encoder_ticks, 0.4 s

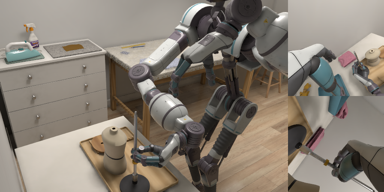R joints 83 -10 -102 85 -27 -92 8, 673 328 180, 87 -49 0, 49 87 1, 4, tips 22 46 152, 30 70 154, 6 71 154. L joints 59 85 -5 125 84 -90 38, 533 439 492, -1 -2 -100, -100 -3 1, 119, tips 21 14 152, 33 -129 154, 9 -130 154. Torso joints 496. Camera 976 1015 833, -38 -79 -48, -91 42 3
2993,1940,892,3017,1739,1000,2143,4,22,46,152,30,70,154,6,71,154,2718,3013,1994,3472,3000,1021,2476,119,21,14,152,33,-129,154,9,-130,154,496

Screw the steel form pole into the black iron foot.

2991,1940,891,3015,1739,1000,2144,0,25,76,139,29,49,145,7,61,149,2804,2972,1878,3458,2955,1021,2473,119,21,14,152,32,-130,154,8,-130,154,497
